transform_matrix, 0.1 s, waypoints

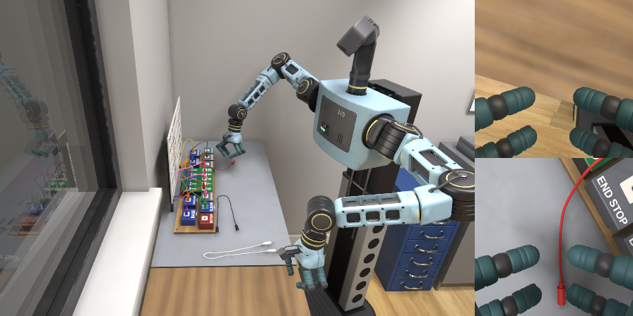R 342 -431 65, 21 15 -97, 66 -75 3, 19, tips 19 -18 109, 19 18 109, -19 18 109, -19 -18 109. L 434 379 136, 12 0 -99, 0 -100 0, 27, tips 19 22 109, 19 -21 109, -19 -22 109, -19 21 109. Base. Camera 839 910 854, -33 -81 -48, -93 35 4
right matrix: 0.723 0.659 0.209 0.342 0.642 -0.752 0.151 -0.431 0.257 0.026 -0.966 0.065; gripper: 0.019; thumb: 0.019 -0.018 0.109; index: 0.019 0.018 0.109; middle: -0.019 0.018 0.109; ring: -0.019 -0.018 0.109
left matrix: 0.993 0.003 0.121 0.434 0.003 -1.000 0.001 0.379 0.121 0.000 -0.993 0.136; gripper: 0.027; thumb: 0.019 0.022 0.109; index: 0.019 -0.021 0.109; middle: -0.019 -0.022 0.109; ring: -0.019 0.021 0.109
base: 0.000 0.000 0.000

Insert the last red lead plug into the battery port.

right matrix: 0.743 0.669 0.005 0.327 0.669 -0.743 0.003 -0.457 0.005 0.001 -1.000 0.032; gripper: 0.020
left matrix: 0.993 0.003 0.120 0.434 0.003 -1.000 0.000 0.379 0.120 0.001 -0.993 0.136; gripper: 0.028; thumb: 0.019 0.021 0.109; index: 0.019 -0.022 0.109
